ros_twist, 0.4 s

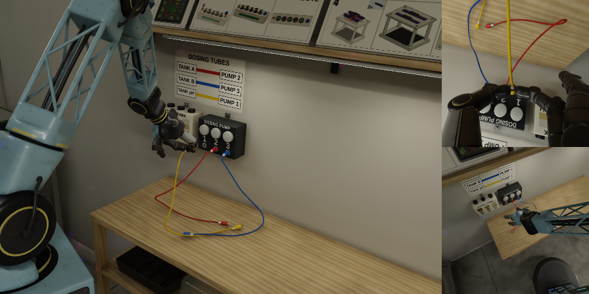R 698 397 1089, 61 10 -78, -36 92 -16, 6, tips 0 -21 160, 30 94 176, 0 9 161, -30 95 176. Base. Camera -17 -726 1632, 57 73 -37, 80 -60 5

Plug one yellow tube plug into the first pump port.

twist: {linear: {x: 0.040, y: 0.045, z: -0.085}, angular: {x: -0.87, y: -0.29, z: -0.14}}
gripper: {position: 0.000}
thumb: {thumb_x: 0.000, thumb_y: 0.000, thumb_z: 0.000}
index: {index_x: 0.000, index_y: 0.000, index_z: 0.000}
middle: {middle_x: 0.000, middle_y: 0.000, middle_z: 0.000}
ring: {ring_x: 0.000, ring_y: 0.000, ring_z: 0.000}
cmd_vel: {linear: {x: 0.000, y: 0.000}, angular: {z: 0.000}}
